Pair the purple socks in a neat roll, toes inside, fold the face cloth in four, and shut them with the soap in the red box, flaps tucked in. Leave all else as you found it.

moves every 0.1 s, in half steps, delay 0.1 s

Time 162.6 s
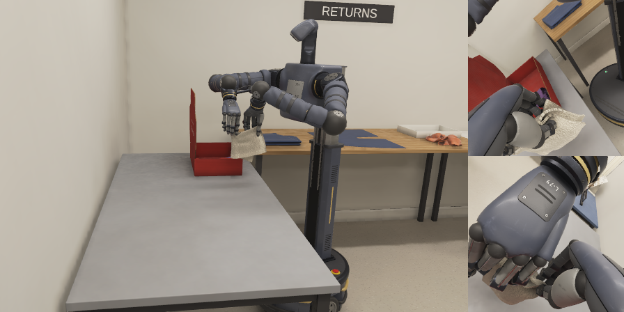C514 R502585684501600500516500401001t513534625i521550626m502549626r487547622l472549609e480543785 L526587688500600500516500401012t521455622i521415628m508443629r487431622l472428610e596565638

hold
hold
hold
hold
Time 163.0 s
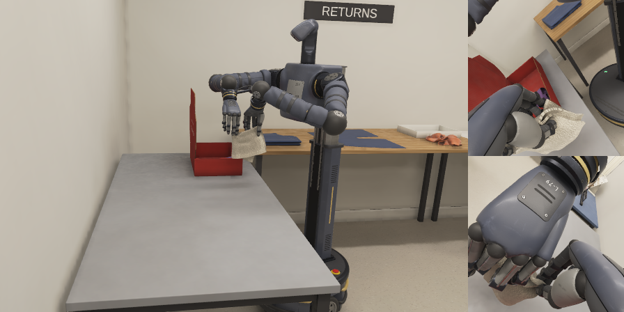C514 R503585684501600500516500401001t514534625i521551626m506550627r487547622l472549609e480543785 L526587688500600500516500401011t521455622i521415628m508443629r487431622l472428610e596565638

hold
hold
hold
hold
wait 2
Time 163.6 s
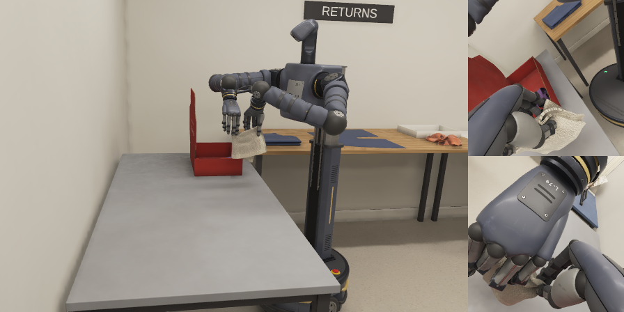C514 R502585684501600500516500401001t514534625i521551626m506550627r487547622l472549609e480543785 L526587688501600500516500401011t521455622i521415628m508443629r487431622l472428610e596565638

B499500499
B496500490
B489500474
R494500504 L500498506 B481501456
